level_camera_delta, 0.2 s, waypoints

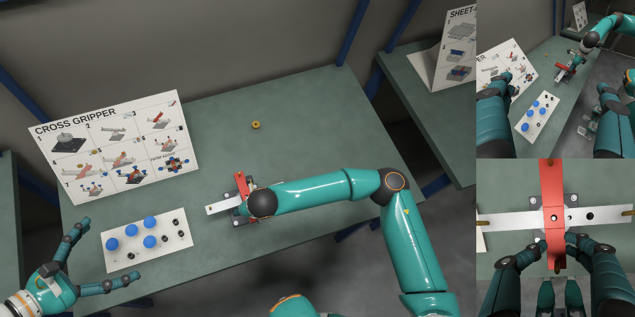R 46 1007 294, -7 97 23, 95 0 30, 24, tips 0 -20 145, 12 20 147, -12 21 146. L -254 705 118, 58 48 66, 75 2 -66, 126, tips 0 75 145, 12 -74 147, -12 -74 147. Base. Camera 1108, 1 91 41, 100 -1 0

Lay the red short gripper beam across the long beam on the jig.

R500505500500500500485t500527487i500476490m500479492 L500500500 B500500500
